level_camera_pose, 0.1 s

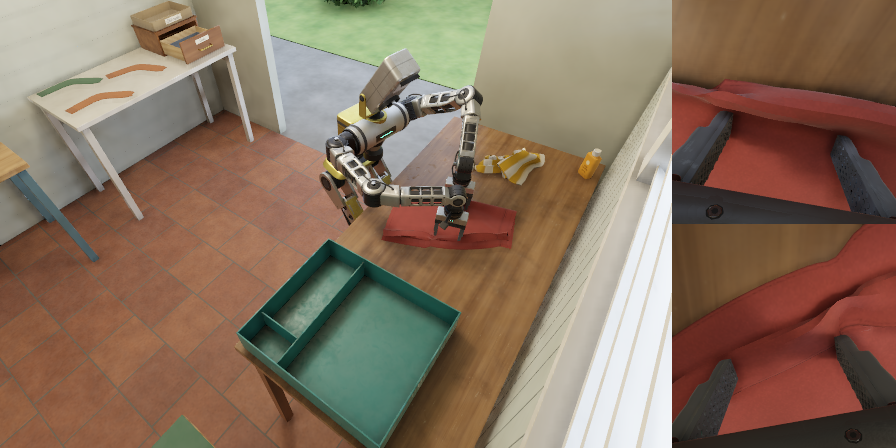R 374 1161 973, 0 100 0, -93 0 36, 80. L 438 1163 1138, 0 100 0, 93 0 -36, 81. Base. Camera 1180, -4 74 67, 100 5 0
R593790493500600500407500536080 L610791535500600500593500464081 B500500500

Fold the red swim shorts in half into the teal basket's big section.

R593791493500600500407500536080 L610792535500600500593500464081
